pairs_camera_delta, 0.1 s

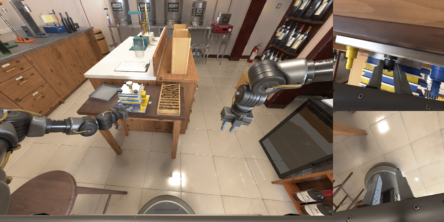R 301 88 550, 0 70 72, 97 19 -18, 30. L -261 -24 773, 35 -38 86, -93 -26 26, 21. Base. Head 0 46. Camera 1401, 0 -70 -72

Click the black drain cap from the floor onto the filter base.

R: position x=+0 y=+0 z=+0 | L: position x=+0 y=+4 z=+4 grip=-21 | base forward=+0 left=+0 turn_left=+0.0 | head pan=-0.1 tilt=+0.0
